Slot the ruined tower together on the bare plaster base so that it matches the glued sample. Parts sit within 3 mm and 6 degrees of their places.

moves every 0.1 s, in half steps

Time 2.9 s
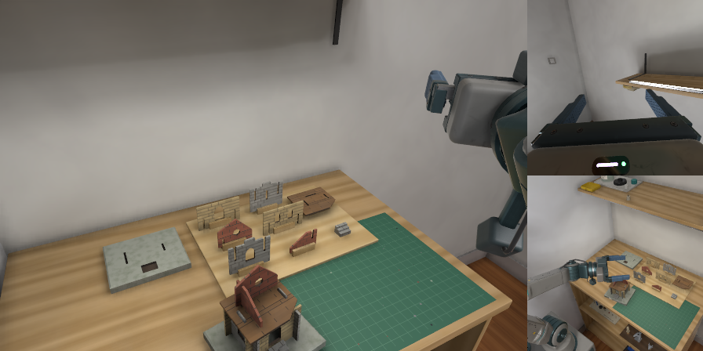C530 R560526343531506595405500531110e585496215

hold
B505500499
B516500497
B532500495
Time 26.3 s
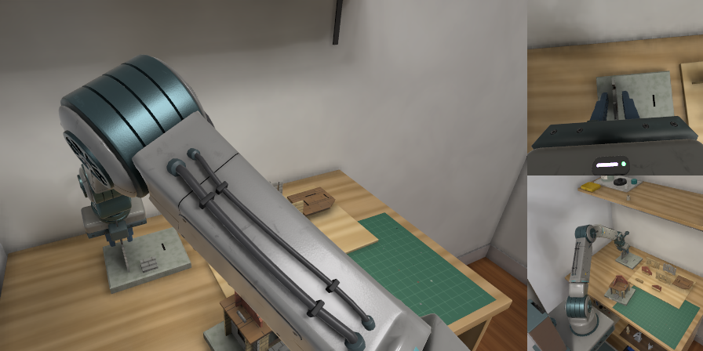C530 R421633405481591537589500545025e473531323

hold
hold
R500476500
R502448501
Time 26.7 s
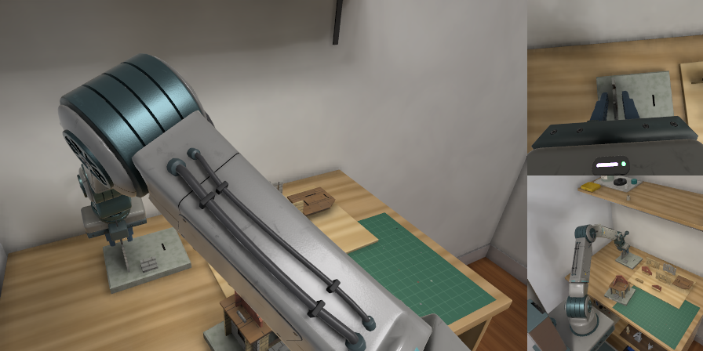C530 R421632405481591538589500545025e474530322

R504416502
R511400505500500500509e524456476
R534402516e536452484
R560420528500500500513
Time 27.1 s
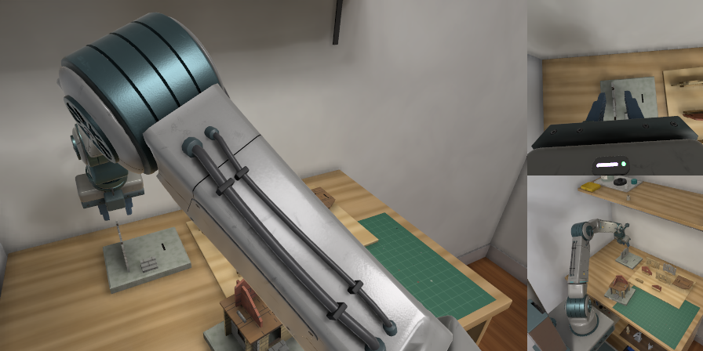C530 R424613406480590538589500545034e479521318

R586454542
R597484548502500501511
R603506548
R605514549500498500511
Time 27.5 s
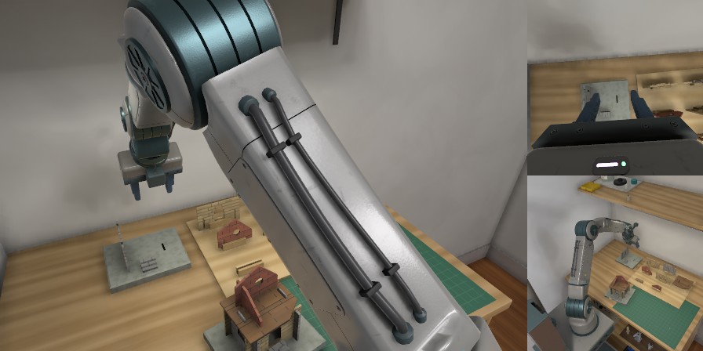C530 R443608415480590539589500545056e490514323

R607516550
R604518551502500501511
R603516548
R603516548502500501511
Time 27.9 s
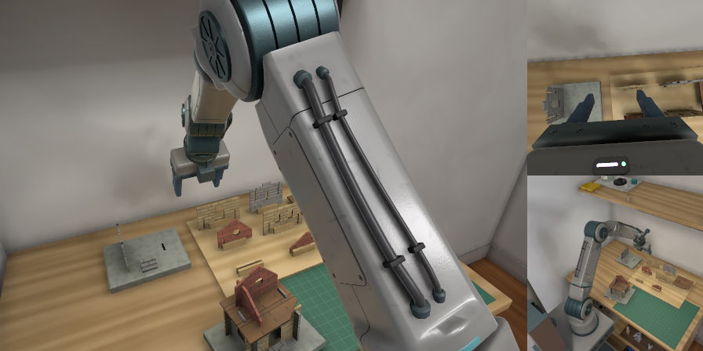C530 R465611425480590539589500546078e502512332

R605516549
R605518549500500500510
R603518548e554512541
R602518550500498500510e554514541
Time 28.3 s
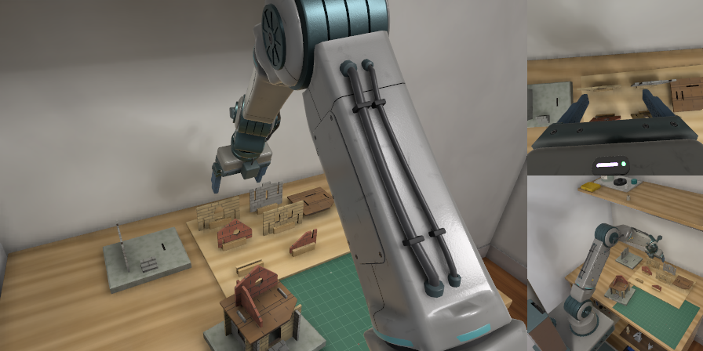C530 R486615435479590539589500546099e515514341

R599518548502498501500
R587522545
R556528537
R523530526
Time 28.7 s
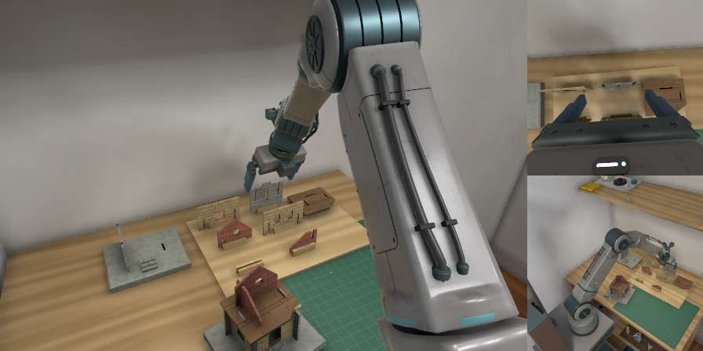C530 R504620444479589540588500547109e525518349

R501522512
R500508504
hold
hold
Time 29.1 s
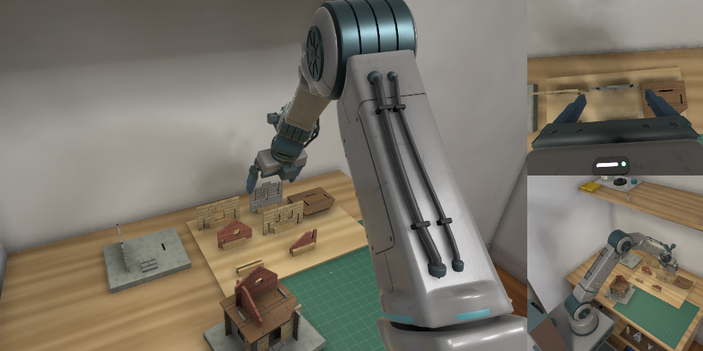C530 R504622446479589540588500547109e525520351

R493524510
R488546521
R485558526
R489550524
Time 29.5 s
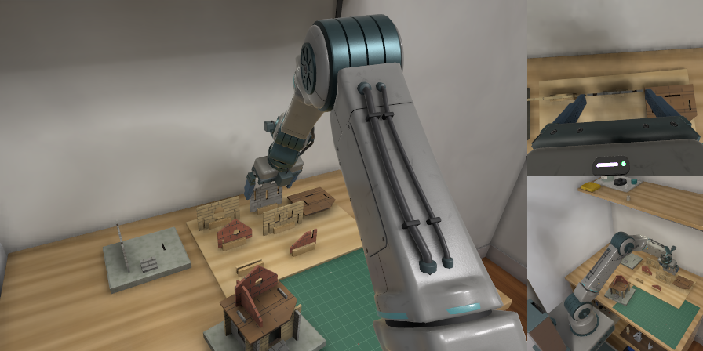C530 R502630450479589540588500547109e524526356

R493536514
R495524511
R496512505
hold
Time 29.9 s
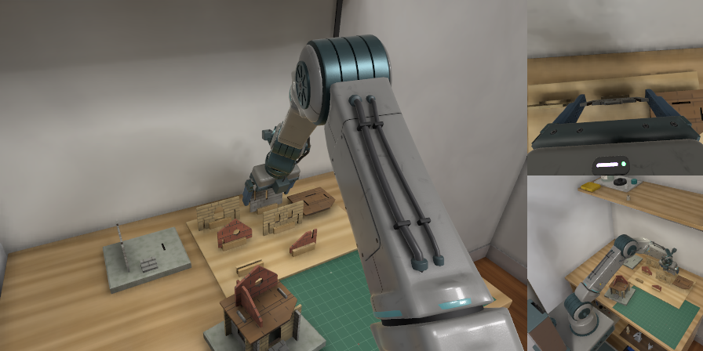C530 R501636452479589540588500547109e523531359

hold
hold
R500500500500500500473
hold
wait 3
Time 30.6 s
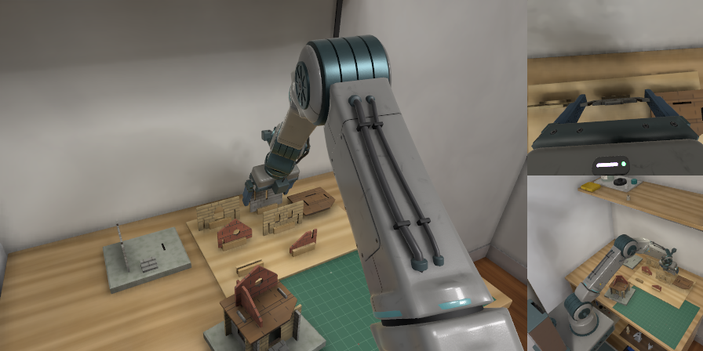C530 R501636452479589540588500547095e523531359

hold
hold
hold
R500476500
R498450499
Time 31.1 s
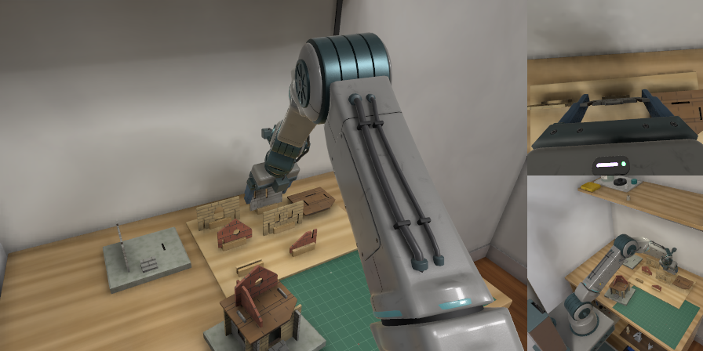C530 R501633452479589540588500547096e523530359

R492420494500494500500
R480408486500486500500
R464418477500474500500
R451438468500466500500
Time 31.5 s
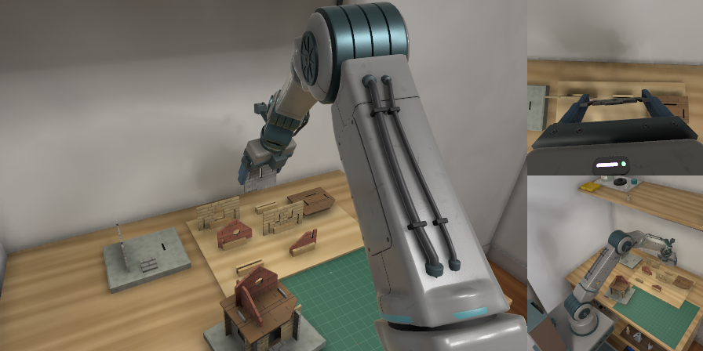C530 R496616448474589537582500558096e524522352

R445464466500462500500
R446478464500460500500
R446490464500460500500
R446496464500462500500
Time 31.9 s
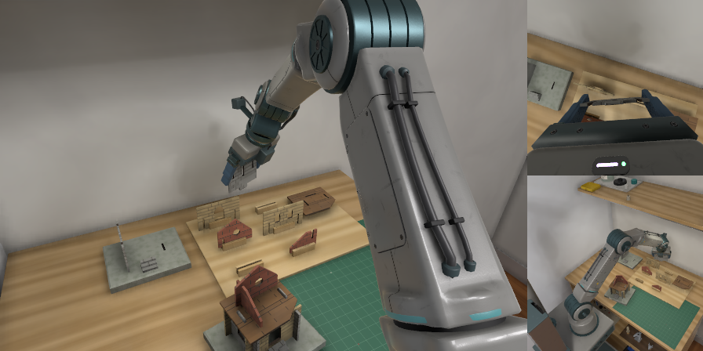C530 R484612441465589529562500578096e526518350

R446502464500462500500
R447502462498462499500e495506502
R449502463498460499500e492506503
R447500462500460500500e493508506
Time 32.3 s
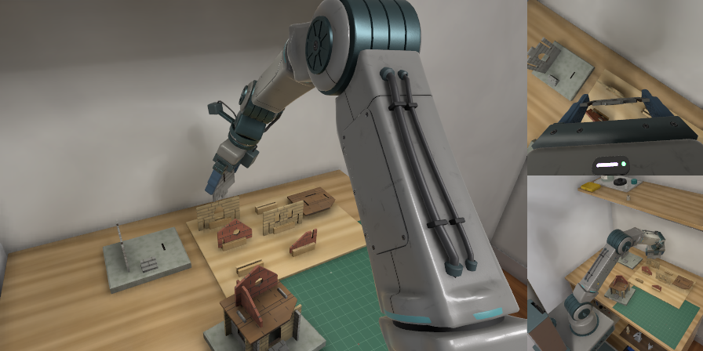C530 R473612433459590517538500592096e525519350

R449500463499462502500
R447500462499462502500
R447500462500462500500
R449502463500462500500
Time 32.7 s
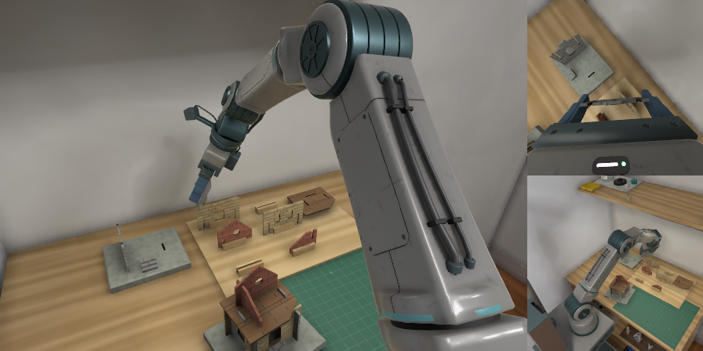C530 R462612426456589506512500599096e524521352

R449502463500462500500
R449502463500462500500
R449502463500460500500
R450506461500460500500
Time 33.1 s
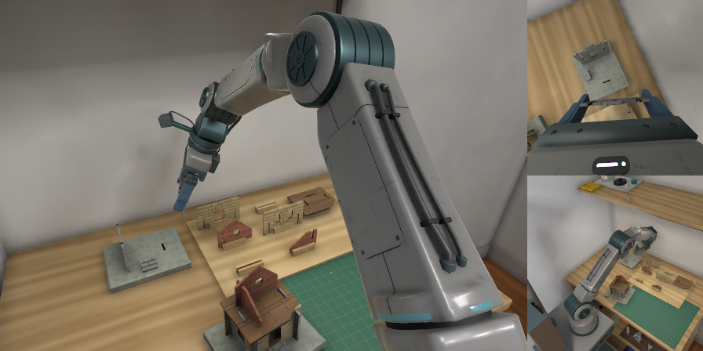C530 R452613418456590493484500599096e521525353

R451514464500462500500
R450526461500464500500
R456550466500466500500
R466570473499472502500
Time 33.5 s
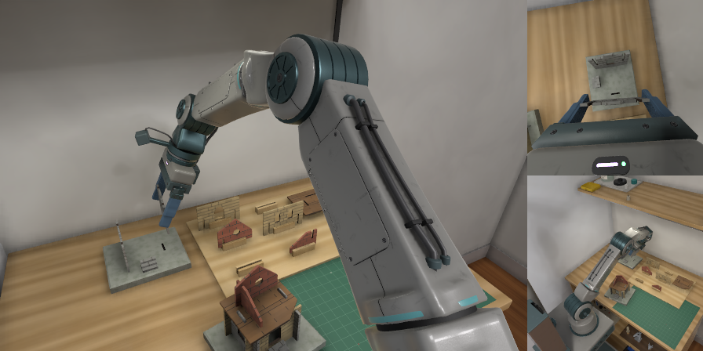C530 R442620411459590482459500591096e515531357

R480566486499484502500
R492548494
R498524499
hold
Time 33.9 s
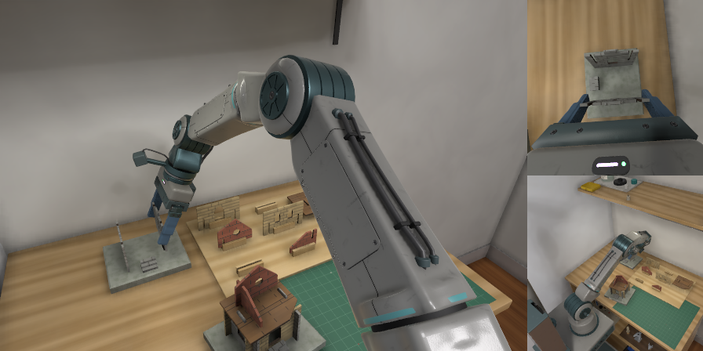C530 R440629410460589480455500589096e513537360

R502500501
R502498501501500498500
hold
hold
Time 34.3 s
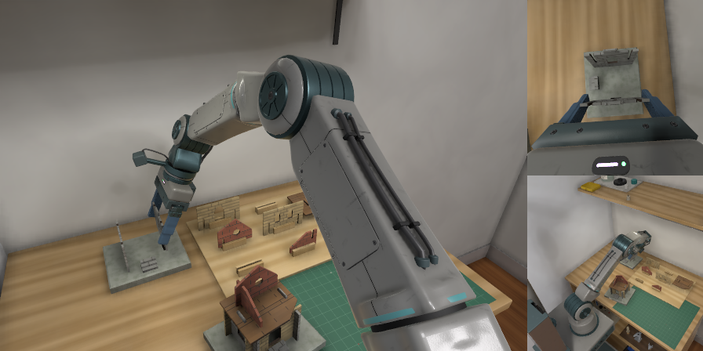C530 R441629410460590480455500589096e513537360

R500510500
R501520498499500502500
R501524498
R500520500
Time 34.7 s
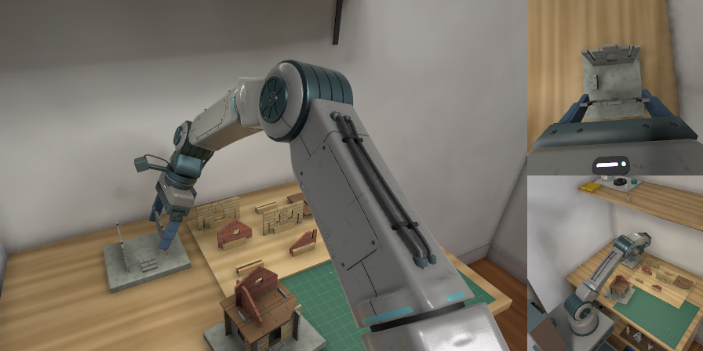C530 R441633410460589480455500589096e513539361

R500516500
R500514500
R502510501
R500508500
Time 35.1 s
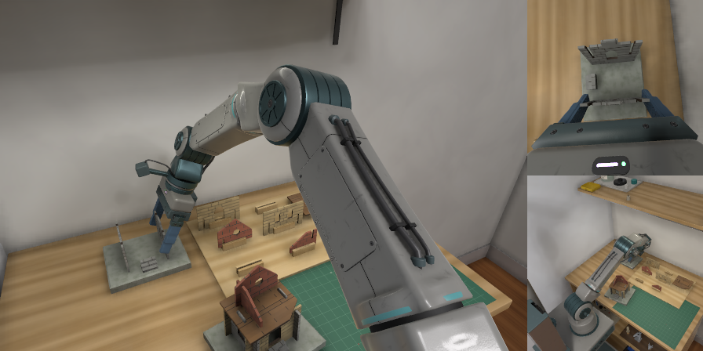C530 R441635410459589480455500589096e513541362

R500504500
hold
hold
hold
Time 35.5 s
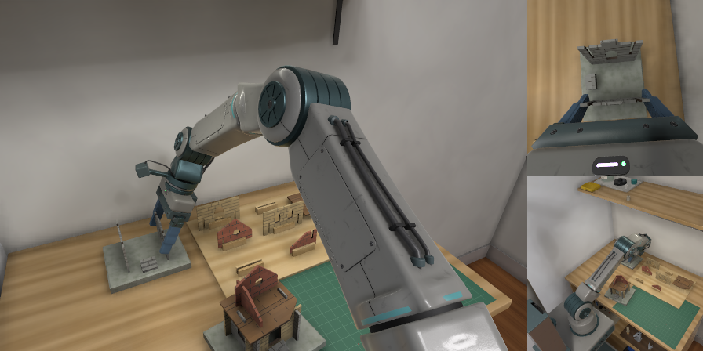C530 R441636410460589480455500589096e513541362

hold
hold
R500502500500500500514
hold
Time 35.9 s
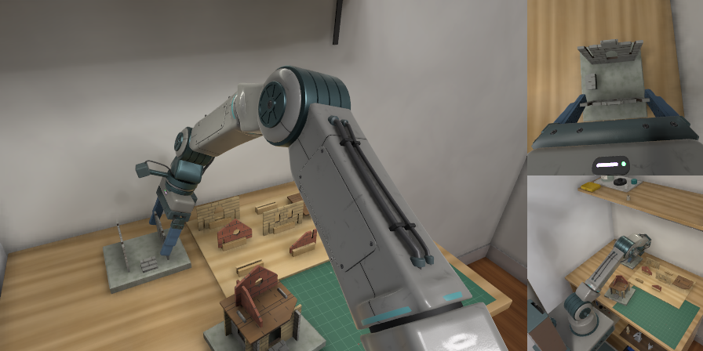C530 R441636410460589480455500589110e513541362

R500500500
hold
hold
hold
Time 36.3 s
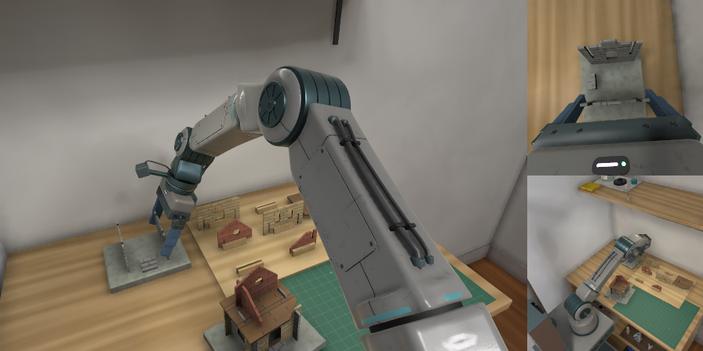C530 R441636410460589480455500589110e513541362

hold
hold
hold
hold
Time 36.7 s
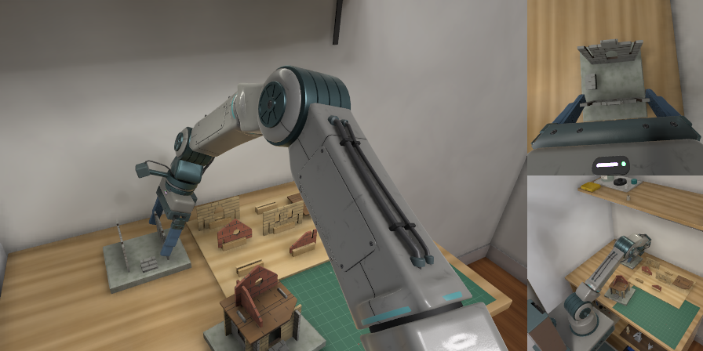C530 R441636410460589480455500589110e513541362

hold
R509480504
R520460509
R536436517
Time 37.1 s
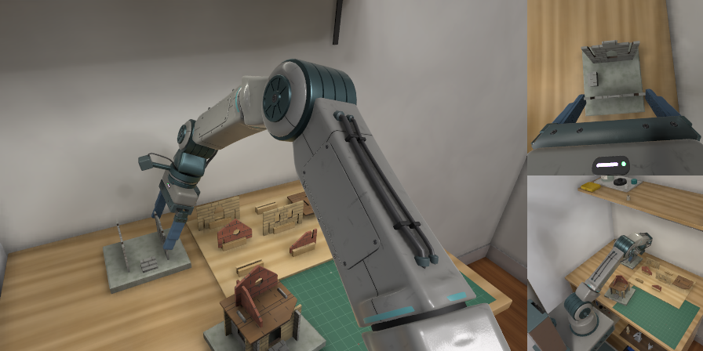C530 R443630411460589480455500589110e514539361

R548430520500500500487
R570444526e536466490
R588466528501498498476
R600482531
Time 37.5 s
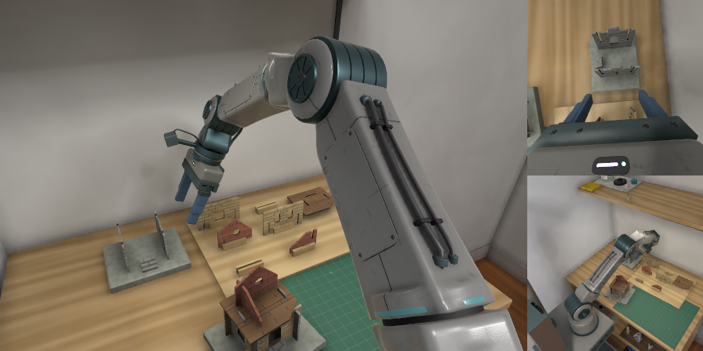C530 R458620416460590480454500589084e521532359

R602488532501500498488
R604490533
R603490530498500499488
R603490530499498497500
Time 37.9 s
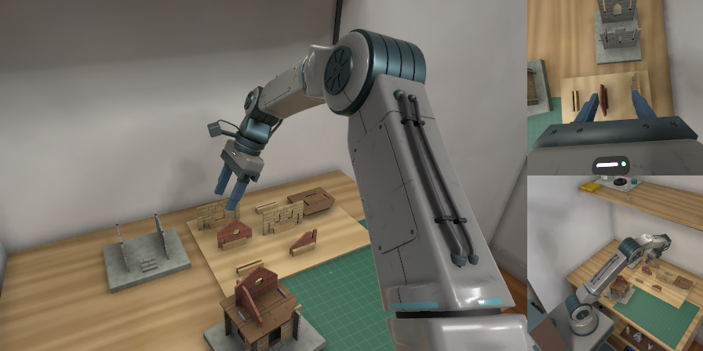C530 R480618423461590480455500589060e533530360

R603492530501498498487
R600492531
R602492532501500498488
R602490532
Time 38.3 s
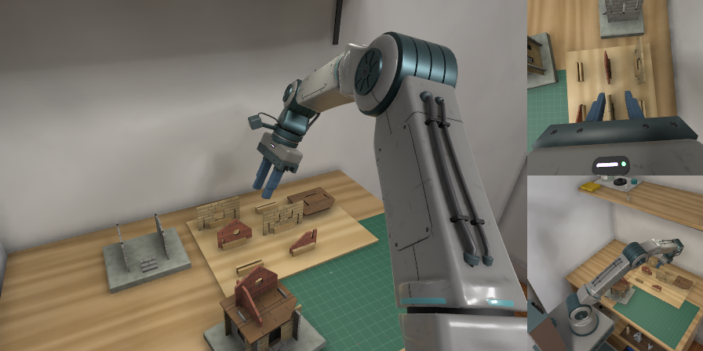C530 R501616429462590481454500589035e542531361

R599494529501500498490
R587512523
R566532515
R531540505
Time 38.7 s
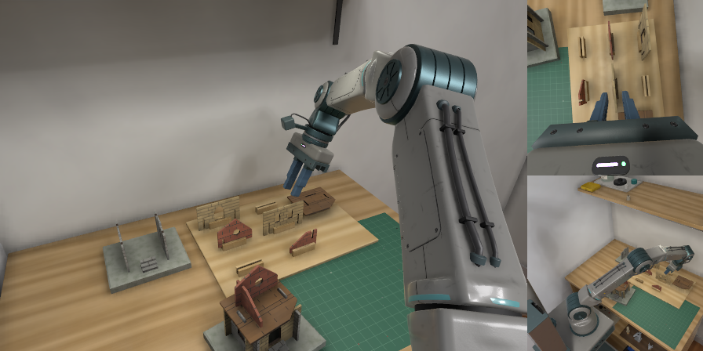C530 R517620433462591481454500589025e550535363

R505536498
R493522497
hold
hold
hold
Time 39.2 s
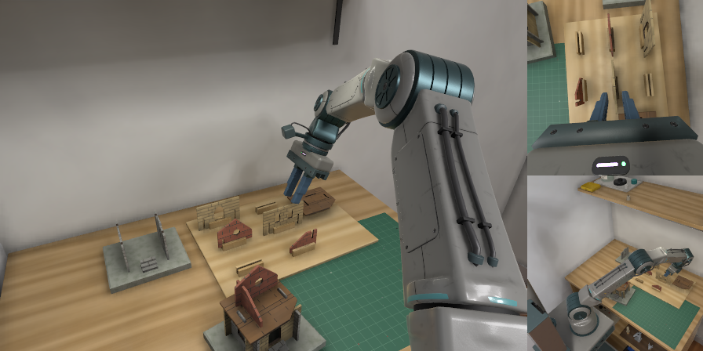C530 R517624433463591481454500589025e551537364

hold
R490524493500498500500
R481548489
R475558486
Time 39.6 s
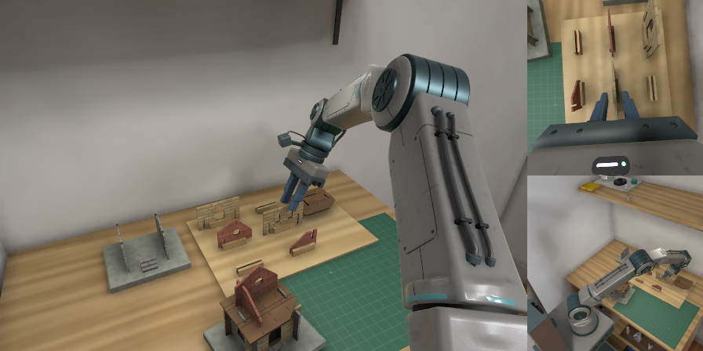C530 R514630432463591480453500588025e550538365

R479550488
R485536491
R489524495
R495512497
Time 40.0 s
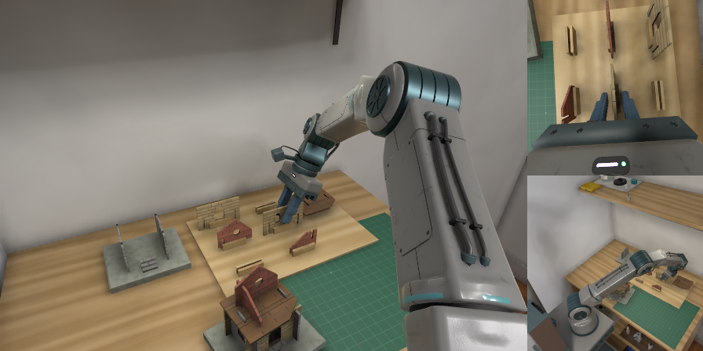C530 R511637430463591480453500588025e549541366

hold
hold
hold
R500500500500500500475
hold
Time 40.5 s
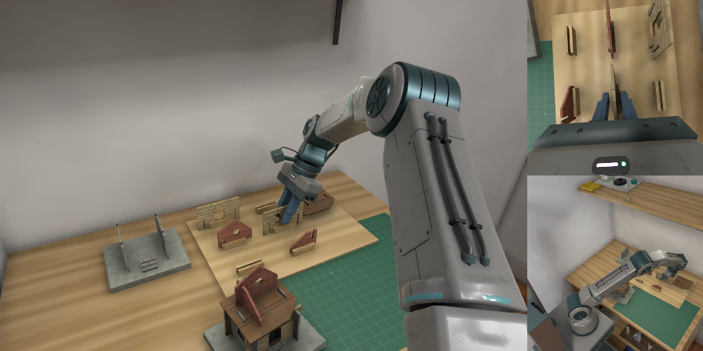C530 R511637430463591480453500588005e549541366

hold
hold
hold
hold
R500476500
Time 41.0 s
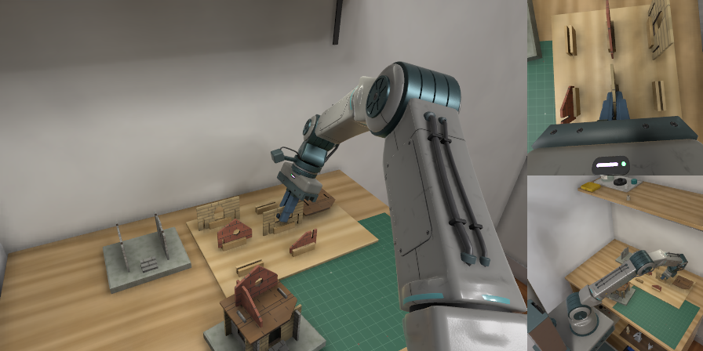C530 R511637430463591480453500588004e549541366

R500448500
R496418498
R488400497
R474392494e479450470
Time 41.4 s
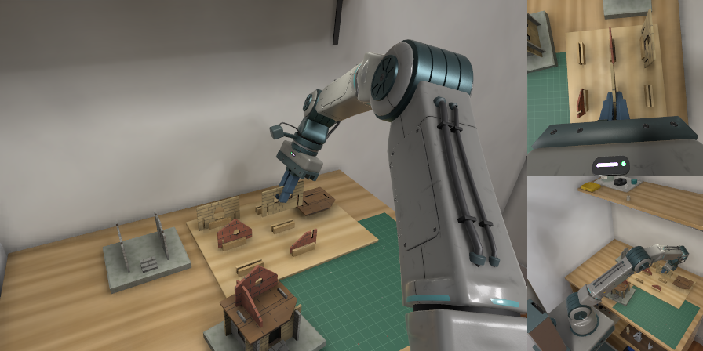C530 R510619429463591481453500588004e548533362

R460394492
R438410486
R422426483
R406448480
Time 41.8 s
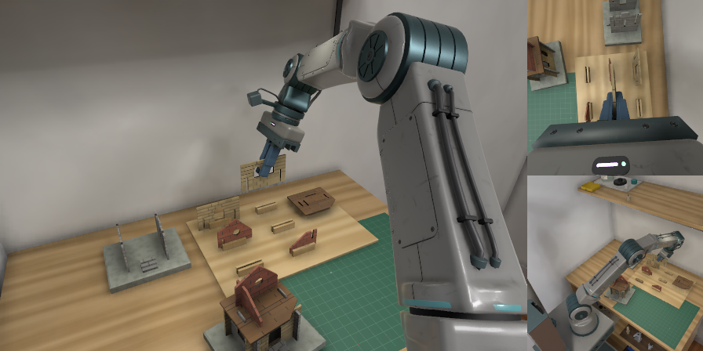C530 R496602427463591480453500588004e542525357

R394468477500502500500
R388490476
R388504476
R389514477
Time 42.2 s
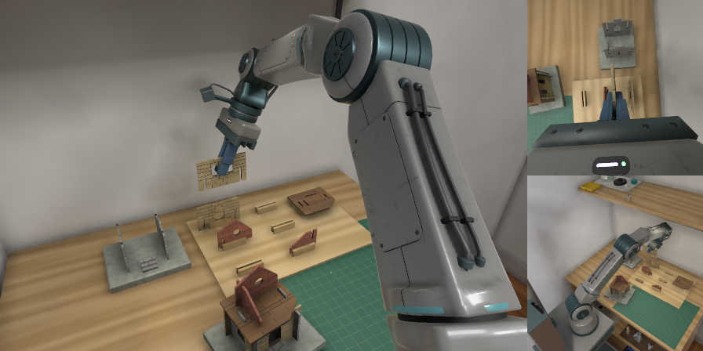C530 R473600422463591481454500589004e531524356

R389516477
R389516477
R389518477
R389518477
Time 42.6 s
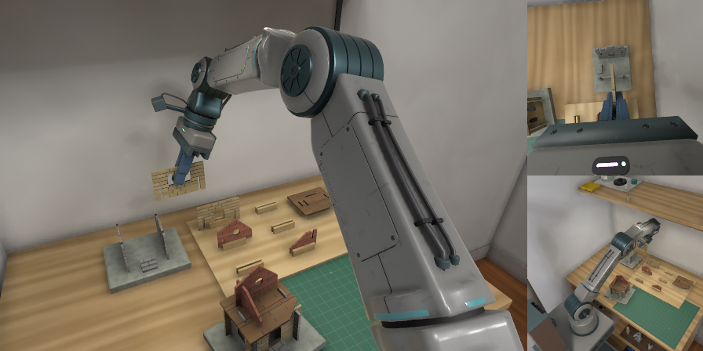C530 R450604417463591481454500589004e519529356

R392518476500502500500
R396520478
R407524481
R438532486
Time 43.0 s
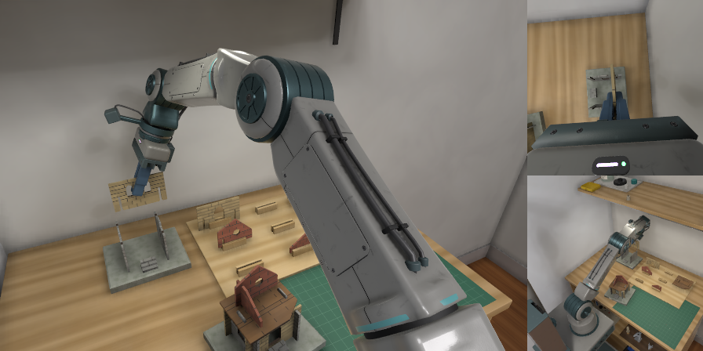C530 R430608413463591481455500589004e506537357

R470532493
R492522498
hold
hold
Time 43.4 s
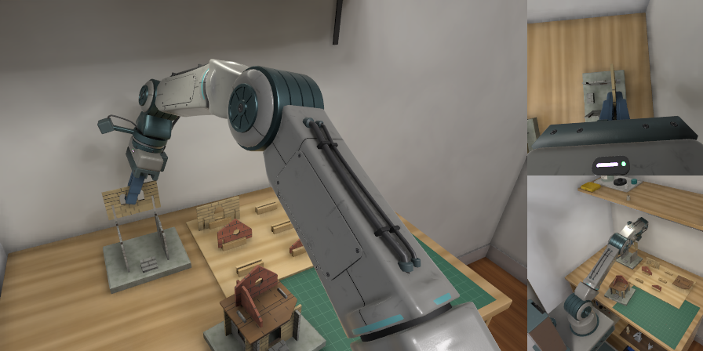C530 R428612412463591481455500589004e504540357

hold
hold
hold
R502498501
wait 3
R500514500
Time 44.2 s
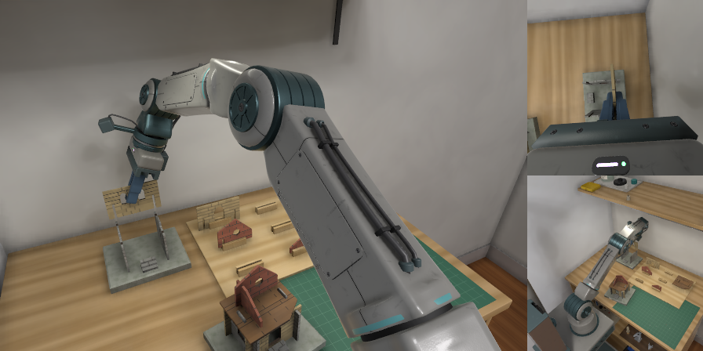C530 R428612413463591481455500589004e504540357

R500528500
R500538500
R501538498
R501540498
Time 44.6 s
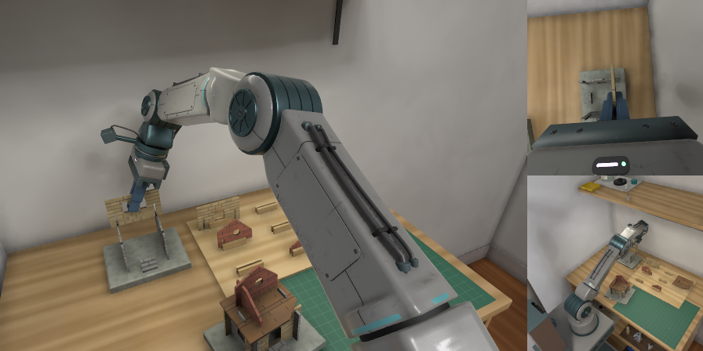C530 R428619413463591481455500589004e503542358

R500540500
R500536500
R500532500
R500530500
